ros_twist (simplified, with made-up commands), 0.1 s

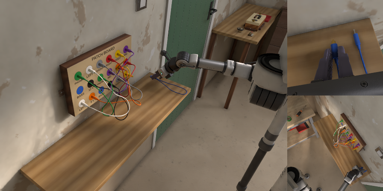R 734 -348 888, 67 -16 -73, -23 -97 0, 12. Base. Camera 417 737 1608, 26 -75 -61, -93 -36 5

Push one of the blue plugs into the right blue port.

twist: {linear: {x: -0.099, y: 0.180, z: 0.033}, angular: {x: 0.04, y: 0.37, z: 0.01}}
gripper: {position: 0.000}
cmd_vel: {linear: {x: 0.000, y: 0.000}, angular: {z: 0.00}}
